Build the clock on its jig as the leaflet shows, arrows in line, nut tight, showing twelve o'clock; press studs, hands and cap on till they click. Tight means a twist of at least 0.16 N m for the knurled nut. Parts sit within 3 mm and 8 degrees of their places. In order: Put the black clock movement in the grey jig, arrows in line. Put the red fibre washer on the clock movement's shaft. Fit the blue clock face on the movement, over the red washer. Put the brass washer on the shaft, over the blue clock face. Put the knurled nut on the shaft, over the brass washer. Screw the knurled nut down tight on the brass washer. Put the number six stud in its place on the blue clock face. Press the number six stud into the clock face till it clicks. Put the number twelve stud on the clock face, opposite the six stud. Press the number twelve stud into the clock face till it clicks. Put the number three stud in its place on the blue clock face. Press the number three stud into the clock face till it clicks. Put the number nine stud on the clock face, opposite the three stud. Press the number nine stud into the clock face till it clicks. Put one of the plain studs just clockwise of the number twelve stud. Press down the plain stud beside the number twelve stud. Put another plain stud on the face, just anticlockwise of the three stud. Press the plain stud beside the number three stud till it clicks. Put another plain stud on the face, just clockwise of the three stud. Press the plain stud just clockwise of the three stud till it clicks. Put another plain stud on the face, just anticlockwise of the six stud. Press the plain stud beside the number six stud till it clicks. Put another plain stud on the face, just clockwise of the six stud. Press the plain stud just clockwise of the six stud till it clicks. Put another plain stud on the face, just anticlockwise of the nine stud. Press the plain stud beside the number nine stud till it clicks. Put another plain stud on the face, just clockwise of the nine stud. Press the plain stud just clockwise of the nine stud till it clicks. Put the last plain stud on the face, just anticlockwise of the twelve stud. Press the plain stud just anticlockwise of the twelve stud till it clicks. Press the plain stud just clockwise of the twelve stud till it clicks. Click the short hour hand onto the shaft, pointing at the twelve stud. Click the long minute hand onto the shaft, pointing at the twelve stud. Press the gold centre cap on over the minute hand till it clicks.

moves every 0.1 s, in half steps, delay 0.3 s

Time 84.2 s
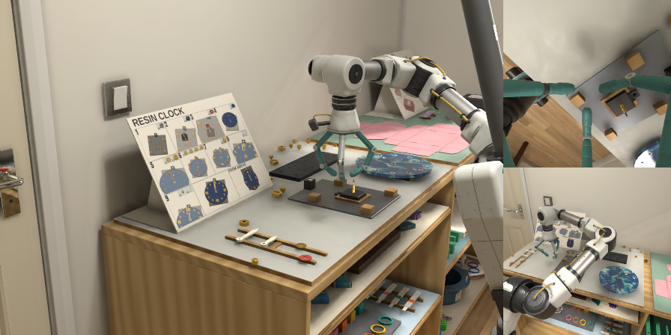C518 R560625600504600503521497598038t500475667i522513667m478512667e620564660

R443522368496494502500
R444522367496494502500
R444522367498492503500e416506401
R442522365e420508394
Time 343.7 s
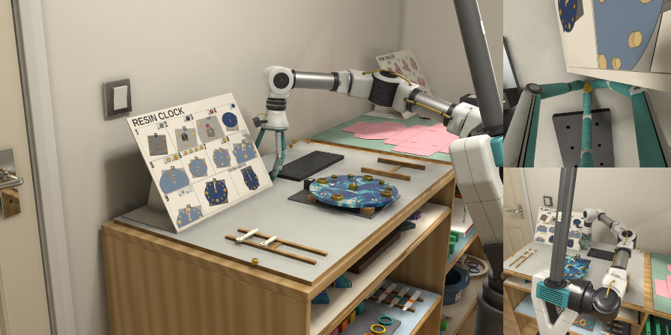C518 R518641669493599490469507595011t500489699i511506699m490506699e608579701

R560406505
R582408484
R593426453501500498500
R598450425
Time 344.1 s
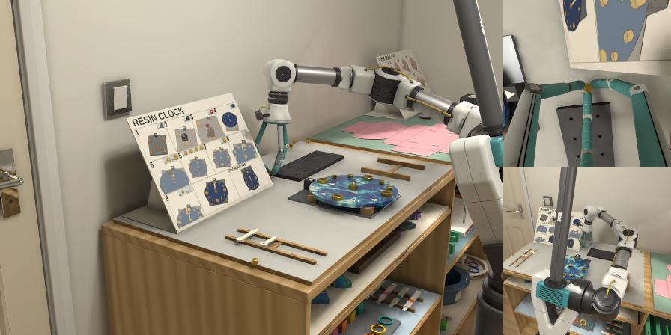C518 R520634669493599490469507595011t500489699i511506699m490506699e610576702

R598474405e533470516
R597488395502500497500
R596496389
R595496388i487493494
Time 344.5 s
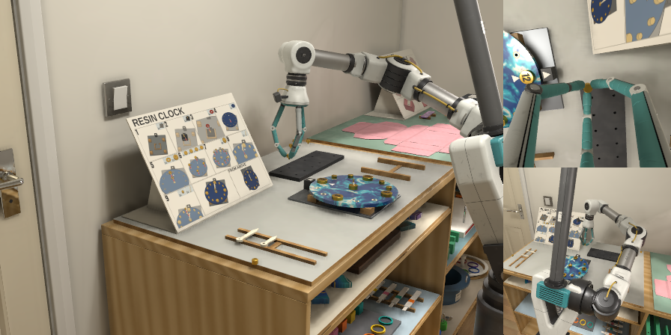C518 R534621665492599491469507595011t500489699i511506699m490506699e618569707

R595498388
R595498388499500497500e501480488
R595498388e497476483
R595498388e495472475
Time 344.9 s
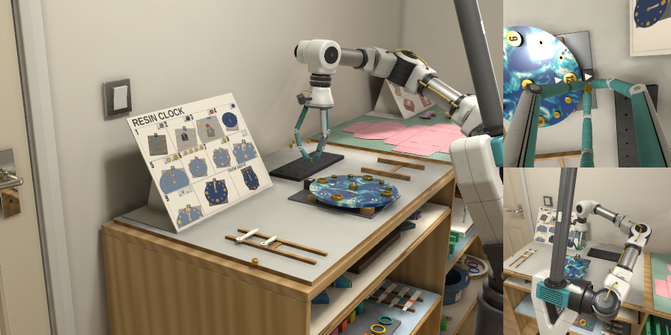C518 R549620648493599492470505595011t500489699i511506699m490506699e622564708

R593498390499500497500e490472469
R593500390502500497500e485470463
R586510397e481474460
R575526409e478482461
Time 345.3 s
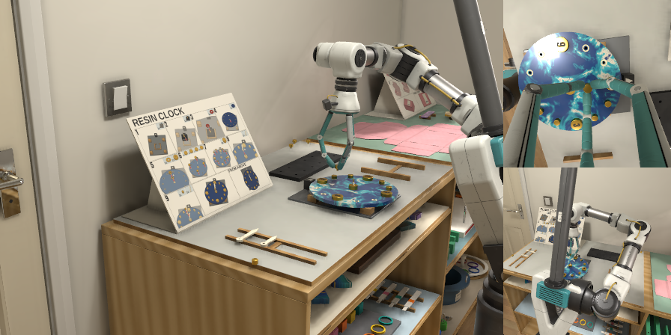C518 R565620630494600492470505595011t500489699i511506698m490506699e622559705

R559542429
R539556454
R519552476
R510534490
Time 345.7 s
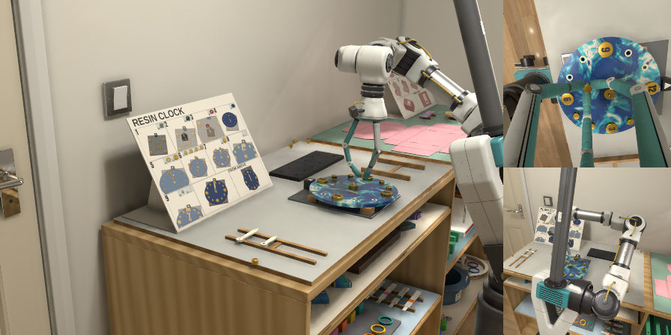C518 R579621613494600494470504595011t500489699i511506698m490506699e620554698

R503514495
hold
hold
hold
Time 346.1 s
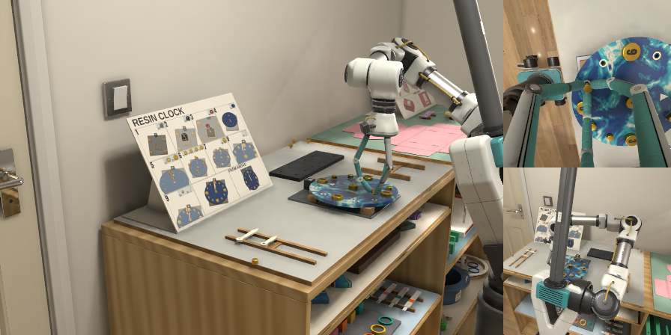C518 R584630608495600494470505595011t500489699i511506698m490506699e617555696

R499504497
R499508497
R499512497
R499512497
R501510498
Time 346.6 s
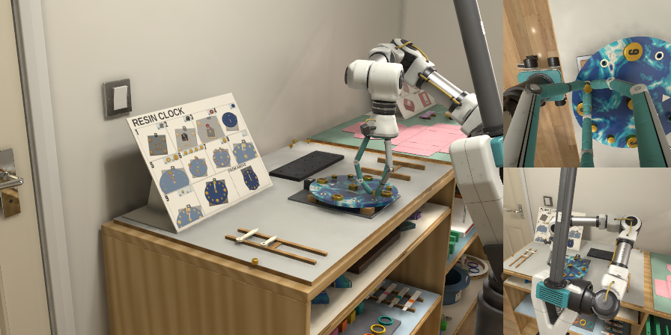C518 R584630608495600493470505595011t500489699i511506698m490506699e617556696

R501510498
hold
hold
R499500497
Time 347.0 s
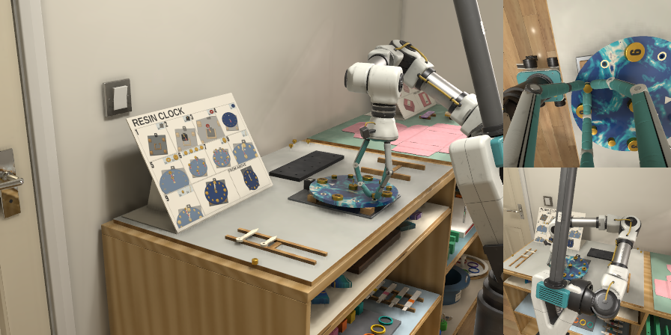C518 R584632608495600493470505595011t500489699i511506698m490506699e616557696

hold
hold
Rt500505499i494496498m507497498
Rt500501500i500500501m501500500
Rt500499500i501501500m499500500
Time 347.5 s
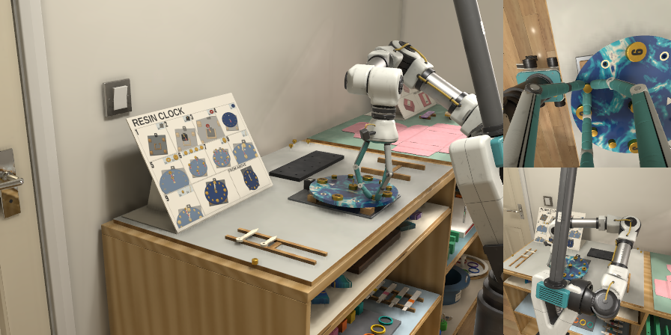C518 R584633608495600493470505595011t500489699i511506698m490506699e616557696

Rt500499500i501501500m499501500
Rt500498499i501501499m498501499
Rt500497500i502501500m498502500
Rt500496500i503502500m497502500
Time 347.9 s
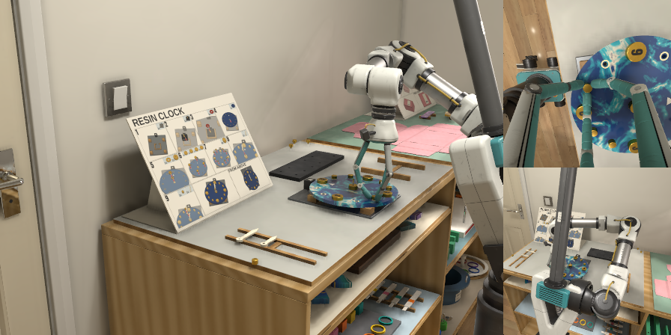C518 R584633608495600493470505595014t500487699i512507699m488506699e616557696

Ri502501500m497502500
Rt500498500
Rt500499500
Rt500499500
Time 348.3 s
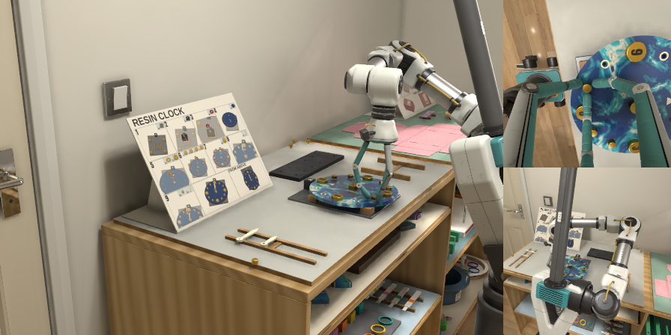C518 R584633608495600493470505595021t500483699i515509699m486508699e616557696

R499496497
R500488500501500498500i501500501
R498476503504500498500
R496474509506500495500
R491486516510500492500m500500501
R490502518511500491500i500501500
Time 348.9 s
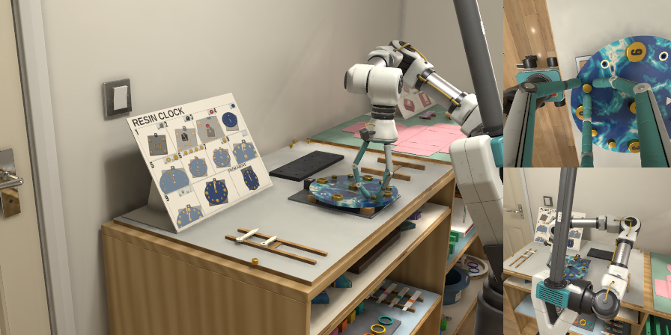C518 R584633608495600493470505595023t500482699i515509699m484509699e616557696

R492514512509500494500
R497518505
R500520500e498506503
R500524500t500499501e499504502
